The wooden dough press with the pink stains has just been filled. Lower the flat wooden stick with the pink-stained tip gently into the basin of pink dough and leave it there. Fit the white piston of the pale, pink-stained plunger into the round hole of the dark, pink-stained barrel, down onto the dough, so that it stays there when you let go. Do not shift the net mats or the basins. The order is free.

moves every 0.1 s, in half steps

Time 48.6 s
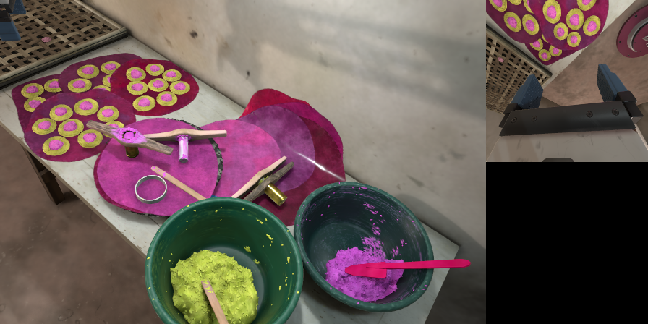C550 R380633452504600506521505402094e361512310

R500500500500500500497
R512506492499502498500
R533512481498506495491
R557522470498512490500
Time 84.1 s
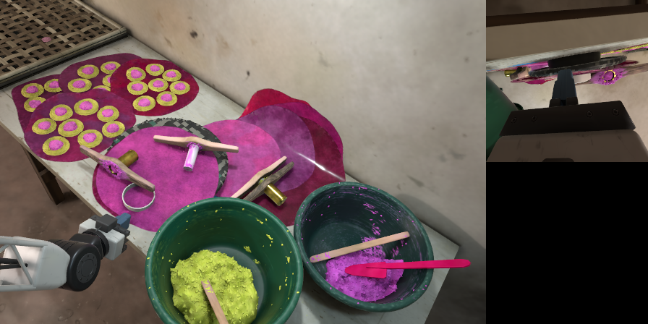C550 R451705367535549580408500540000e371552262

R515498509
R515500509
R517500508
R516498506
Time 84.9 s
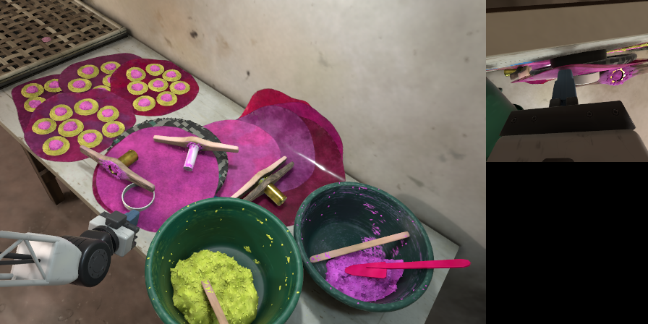C550 R456704369535548580409500540000e374553265

hold
hold
hold
hold
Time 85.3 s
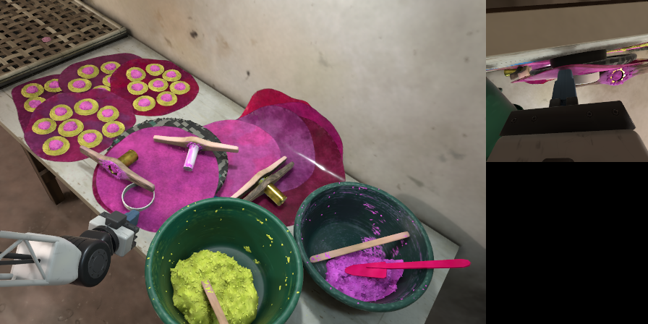C550 R456704369535548580408500540000e374553265

hold
R494482487
R488460475496500502508
R490438483485502507500e463448462
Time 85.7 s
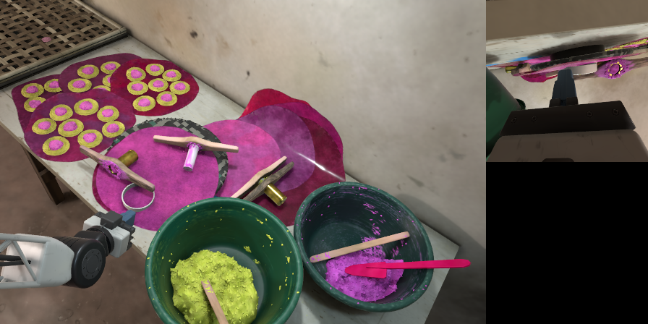C550 R454699366535551579409500541000e371549261

R493426499475504513513e466436469
R497430508474504514500e480434485
R500444509477504513500e499434503
R501454511479504512507e513432518
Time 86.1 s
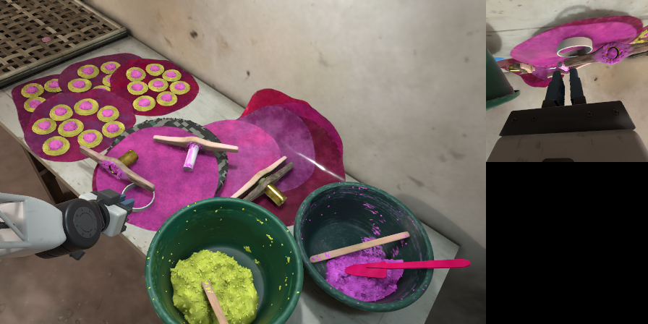C550 R453685367531567568410498543019e366536257

R500466513483504510500e521438528
R501478517486502508500e526450532
R503486516487502506500
R503490516487502506500
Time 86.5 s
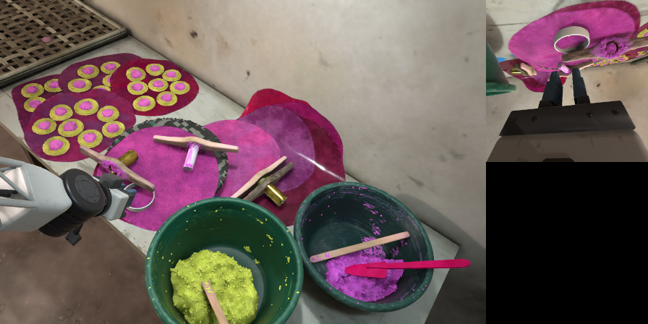C550 R453680370529575560411498546020e371525263

R501490517490502507500
R504490518490502507509e529462540
R503492516491502504500e526470537
R502498514493500503500e525474535
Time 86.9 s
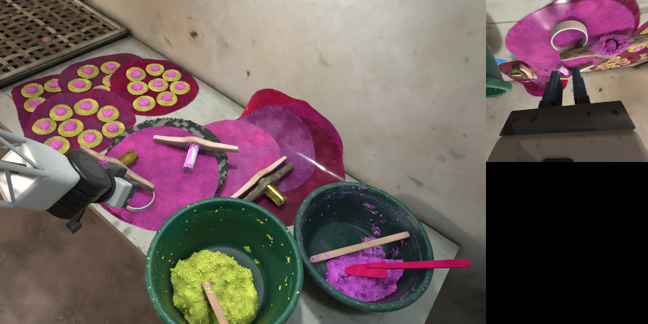C550 R454678373527580554412498547020e377517271

R502502514493500503500e524480533
R504500514493502503500
R502500514494502505500
R502500514495500504500
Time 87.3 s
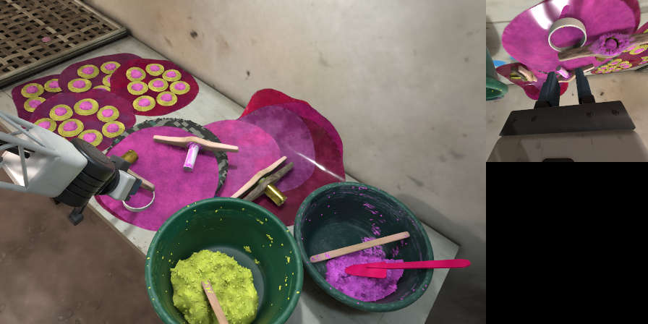C550 R454679377524583550412497548029e382512279

R502502514495500502500
R502498514493502503500
R502500514493502503500
R504502514493502503508
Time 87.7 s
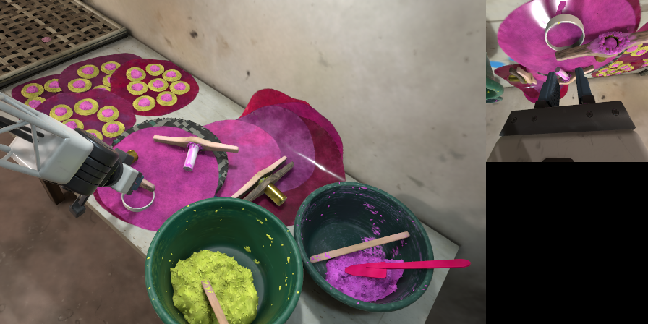C550 R455678379523586545413498549029e387507286

R504500514495500504500
R502498514495500504500
R501500513495500502500
R503504512495502502500
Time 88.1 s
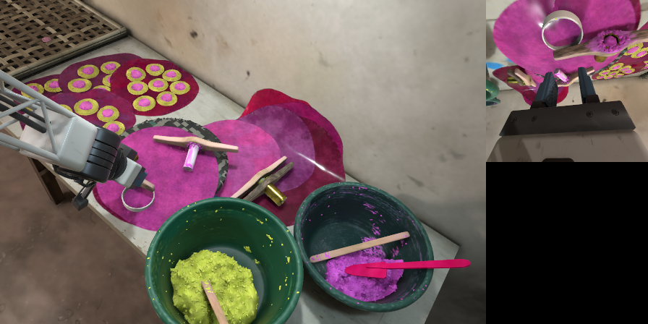C550 R455678382521588542413497549037e390505291

R501504513495502502500
R500502513495500502500
R501498513495500502500
R503500512495502502500
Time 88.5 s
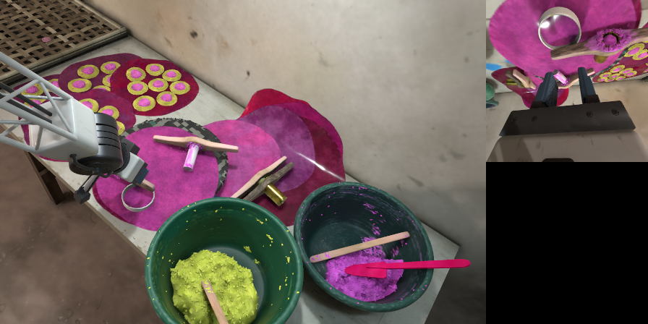C550 R456679385519590538413498550037e391506293

R503500512495502502500
R501500513495500504500
R501500513495500504500
R503500512495502502509
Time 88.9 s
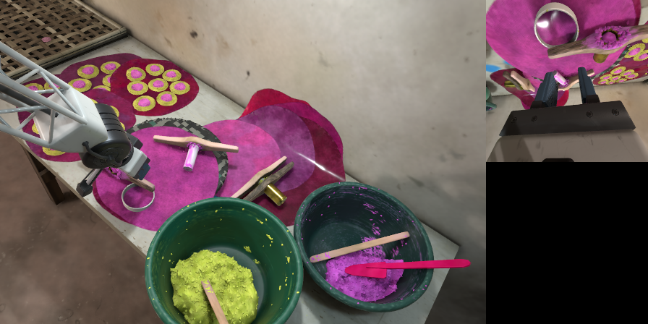C550 R456679387517592535414497550037e392507295

R505500524489502505500
R507502543481504511500
R511504559474504514512
R511506568470506516500
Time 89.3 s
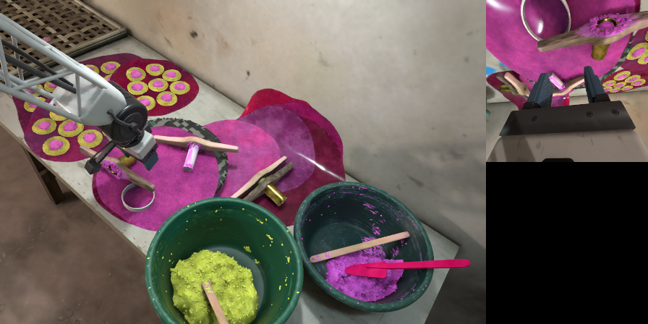C550 R458679397510598520415498553054e395510303

R511518572470506516500
R512542574475504513500
R511564568481502511500
R509574553487502506500
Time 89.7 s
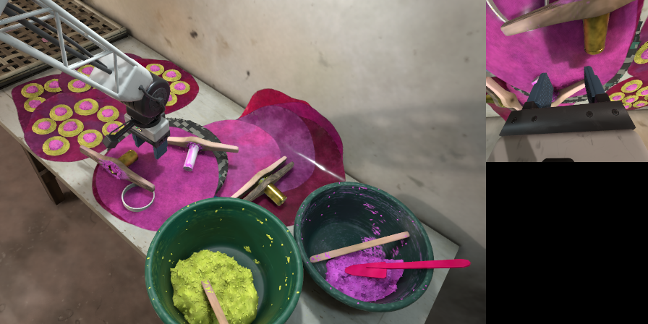C550 R461689412501600502417500556054e403521321

R506570537493502503500
R501558517
R501544506
R500530500
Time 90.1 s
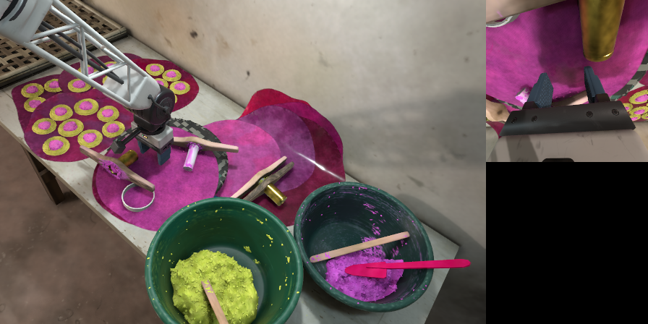C550 R461701416500600500417500556054e408529332

R500520500
R500510500
hold
hold
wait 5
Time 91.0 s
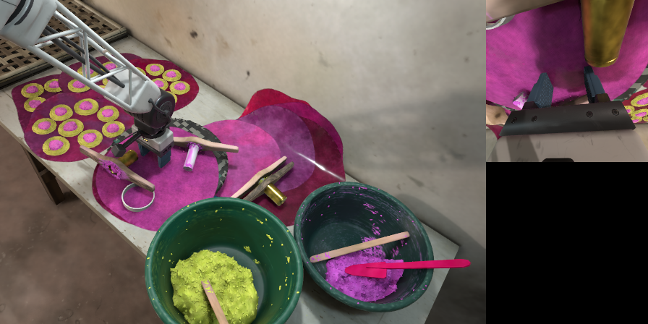C550 R461703416500600500417500556054e409530333

R500504500
R500506500
R500508500
R500506500
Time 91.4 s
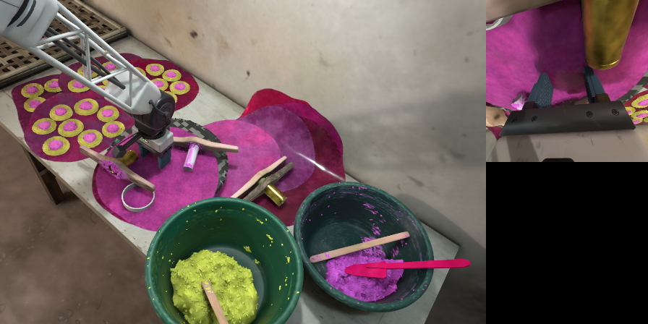C550 R461704416500600500417500556054e410531334

R500506500
hold
R499506498
R498506501500498500500
R497506503500494500500
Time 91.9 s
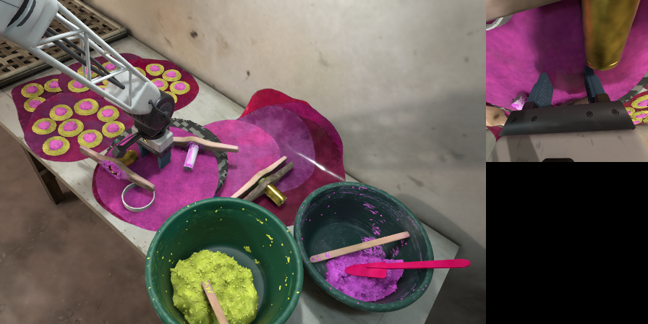C550 R461704416501600500417500556054e410531334

R494506507499490503500
R494506507499490503500
R494504507500490500500
R493506510500488500500
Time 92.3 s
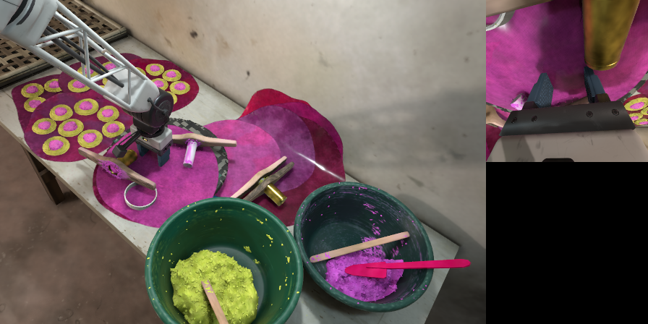C550 R460704417500600500413500549054e409531335

R494506507501490502500
R497506503501494502500
hold
hold
hold
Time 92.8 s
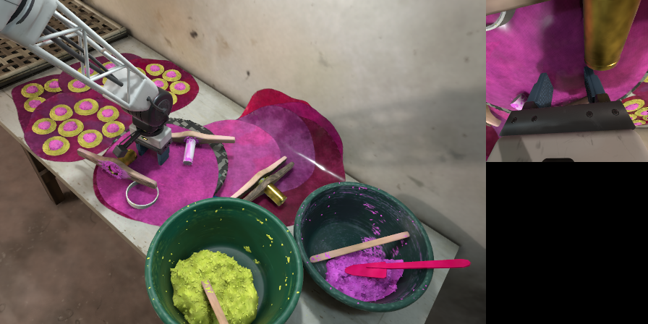C550 R460704418500600500411500546054e409532335

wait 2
R497506503500498500500
R495504509500494500500
R493506510501492502500
R494506511501490502500
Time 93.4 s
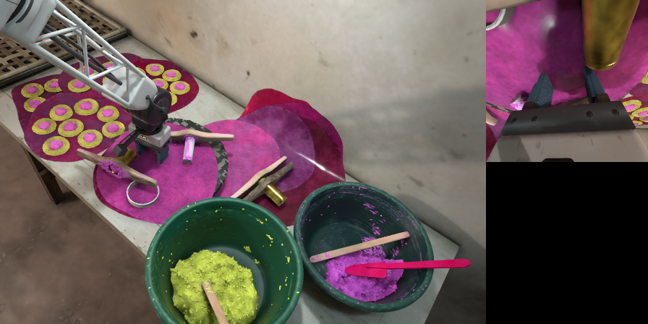C550 R459704419500600500410500543054e409532336

R494506511501490502500
R494506511501492502500
R493504510500492500500
R493506510500492500500
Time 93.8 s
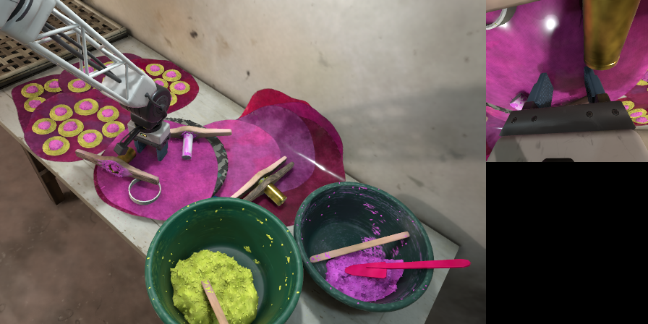C550 R458704421500600500407500538054e408532337

R494506511501492502500
R494506511501492502500
R496506506500494500500
hold
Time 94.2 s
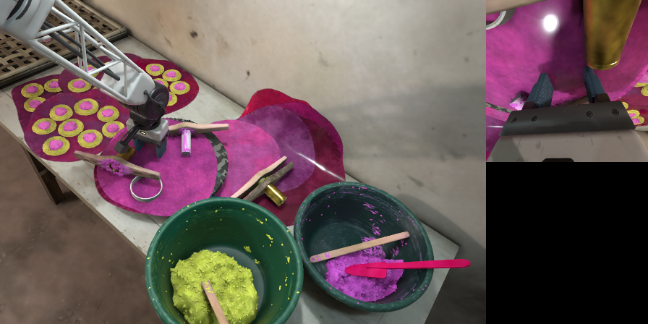C550 R457704423501600500406501533054e407533338

hold
hold
hold
R500478500
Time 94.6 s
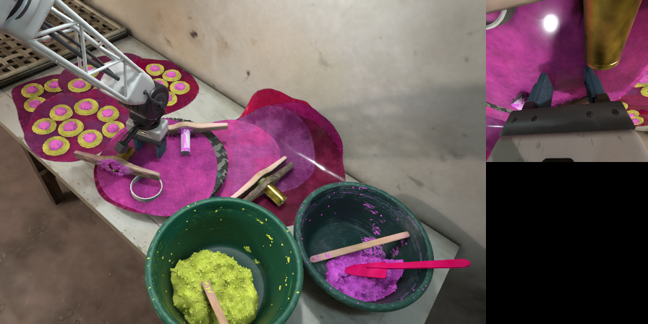C550 R457704423500600500406501533054e407533338

R498456501499498503500
R495438498496490500500
R487436491488482497497
R479448488482478495500
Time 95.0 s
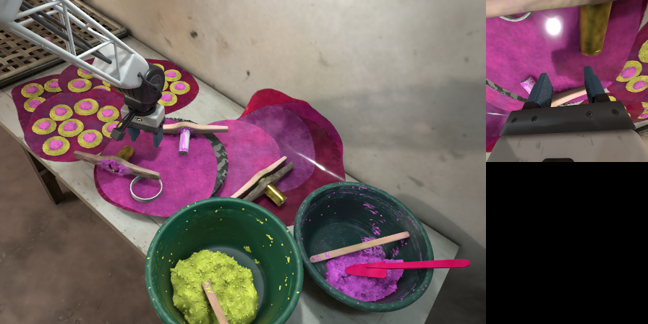C550 R455691422502600494403503524054e403527332

R476468487480474494500
R474480487479470492500
R476480487479470492496
R475478485479472492500
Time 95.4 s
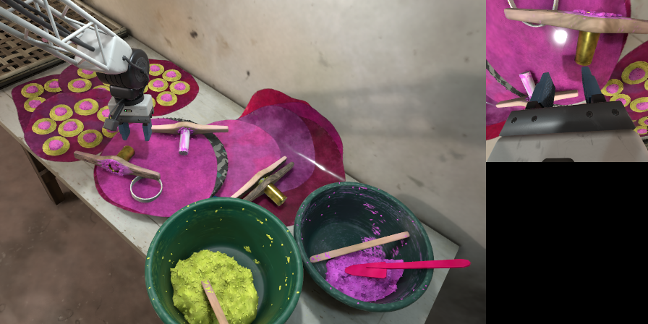C550 R450686419510598480401510501047e397525332

R475478485477472493500
R476478487478472495500
R474478487480470494497
R476480487479470492500
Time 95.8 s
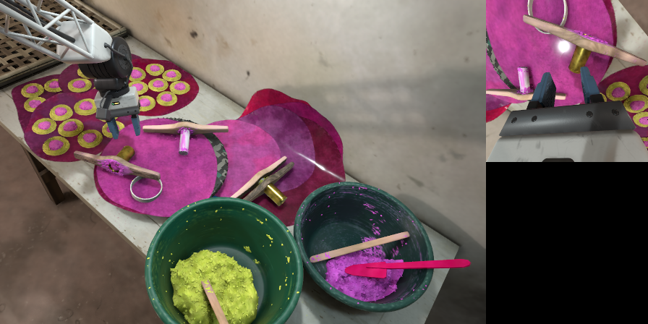C550 R444681416520593469403513478044e392523331

R476482487479472492500
R476486487480472494500
R476490487478472495500
R477496488477472493500
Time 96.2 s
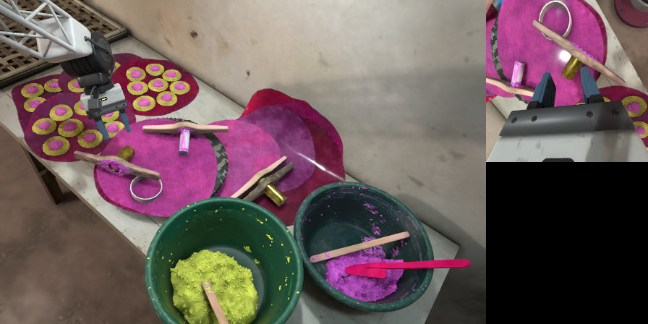C550 R439679413532586459411512456044e386522332

R478500490479470492497
R478502490480470494500
R477504488480472494500
R477504488479472492500
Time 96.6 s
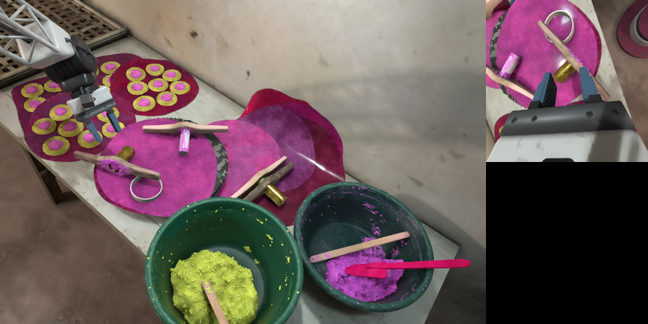C550 R434679411545577455424508436041e382523334

R478504490479470492500
R478504490479470492500
R478504490480472494500
R480506489480472494500
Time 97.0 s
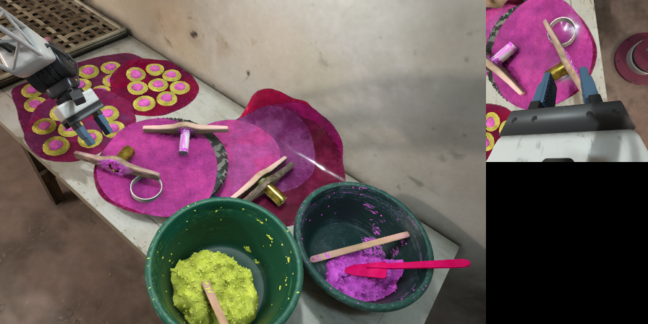C550 R430680409559568456440500420041e377524337

R478506490479472492500
R479504492479470492500
R480506494480472494500
R487508495482476495500
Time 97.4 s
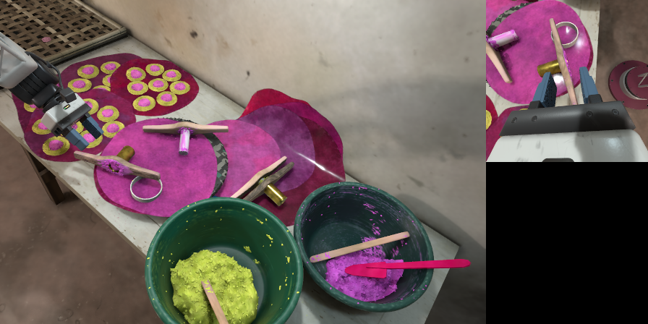C550 R425681407571558460458489410041e373524339

R495512498484478494500
R498510501489482496500
R500508500492488497500
hold
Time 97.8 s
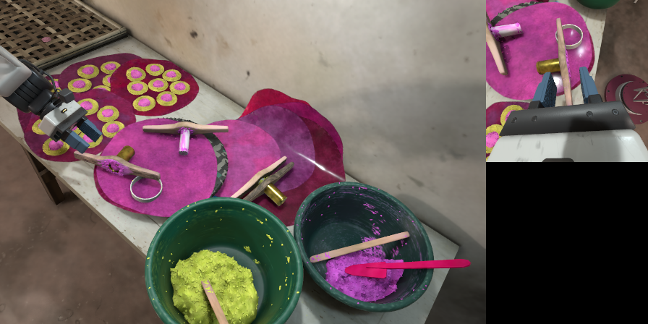C550 R425683407577553464468483407041e371526341

hold
hold
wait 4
R497514503499498498500
R494530505500498496500
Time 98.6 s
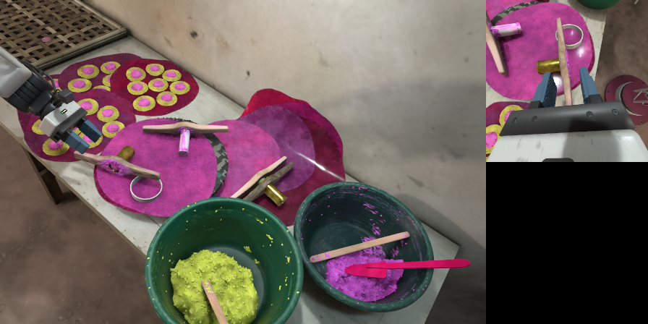C550 R425684408577552464468483407041e371527342

R494542505500498496500
R495546504500498496500
R496546502
R498538496502500499500
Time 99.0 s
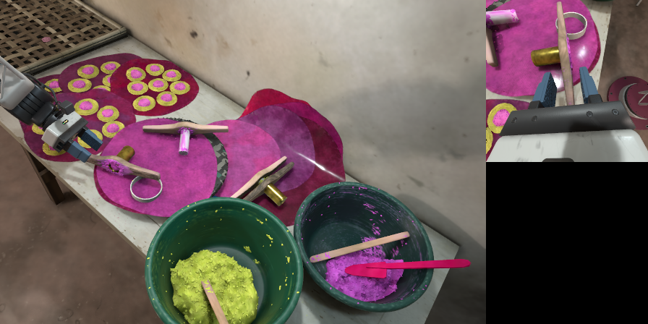C550 R424694408579550465469484406041e371533350

R500528496
R501518497
R500508500
R500504500
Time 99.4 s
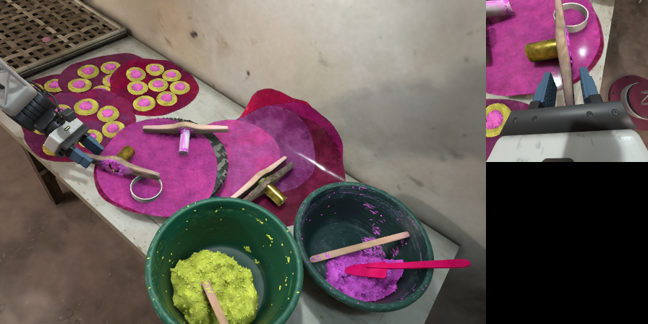C550 R424698408579550465469484406041e372535352

R499502498500500500460
R499500498500500500460
R500500500500500500460
hold
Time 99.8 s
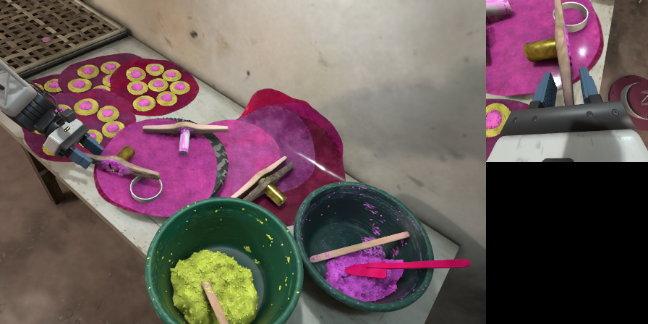C550 R424698407579550465469484406039e372535352

R500500500500500500461
hold
hold
hold
